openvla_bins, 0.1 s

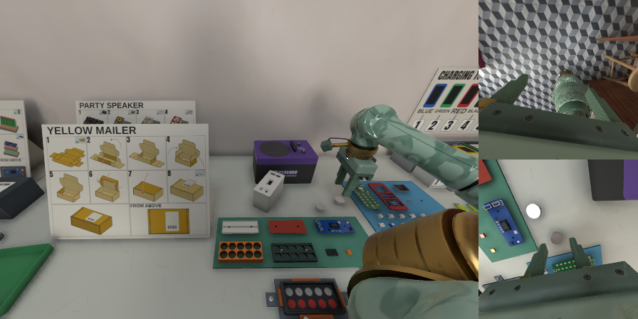R 320 84 543, -1 82 57, 5 -56 82, 42. L -424 440 -112, 0 83 56, 20 -55 81, 110. Base. Head -44 34. Camera 1260, 0 -83 -56

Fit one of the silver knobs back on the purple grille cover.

129 131 129 127 127 127 98 128 128 128 128 128 128 255 128 128 128 128 128
